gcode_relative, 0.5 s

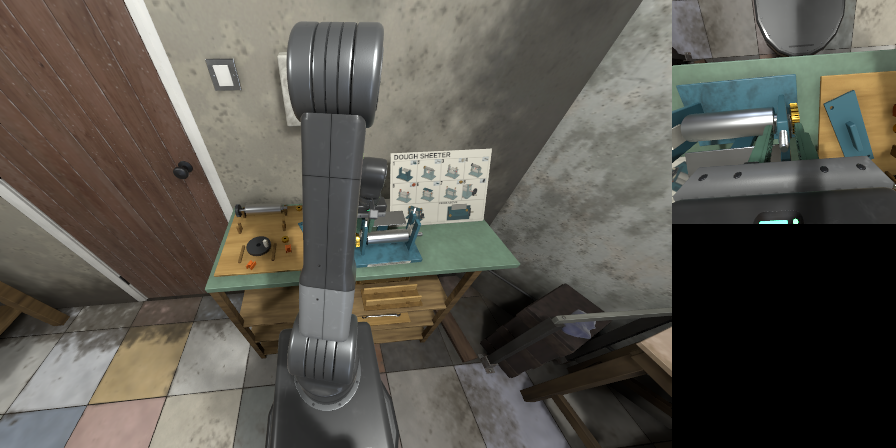R 443 -153 130, 1 3 -100, -2 100 3, 30. Base. Head -5 44. Camera -87 -8 684, 71 -7 -70, -9 -100 0

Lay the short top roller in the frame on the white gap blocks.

G91 G1 X11.5 Y18.1 Z76.4 A-0.3 B-0.1 C3.2 S29.6
